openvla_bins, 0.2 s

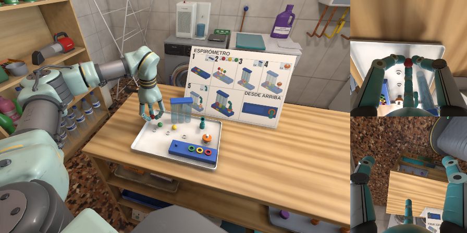R 585 215 152, 0 76 65, -84 -35 41, 142, tips 0 -82 147, 71 41 147, -71 41 147. L -96 -3 699, 1 75 67, -28 -64 72, 17, tips 0 16 146, 14 -8 146, -15 -8 146. Base. Head 33 41. Camera 512, 0 -76 -65

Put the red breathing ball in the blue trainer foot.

128 128 128 128 128 128 255 128 128 128 128 128 128 128 128 128 136 145 101 128 128 128 4 128 128 128 128 128 128 128 128 128 128 128 128 128 128
